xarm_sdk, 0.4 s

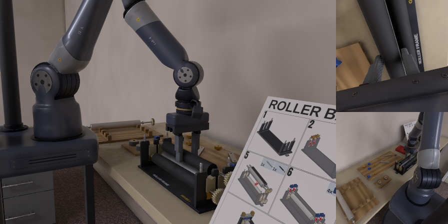R 344 -305 76, 0 0 -100, -100 0 0, 39. Base. Camera -94 -979 337, 48 86 -17, 87 -49 0
arm.set_servo_cartesian([343.9, -305.4, 75.6, 179.7, 0.2, -90.2])
arm.set_gripper_position(298)
base.move(0.0, 0.0, 0.0)

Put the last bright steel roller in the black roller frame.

arm.set_servo_cartesian([345.1, -298.7, 108.9, 179.7, 0.2, -89.7])
arm.set_gripper_position(336)
base.move(0.0, 0.1, 0.0)
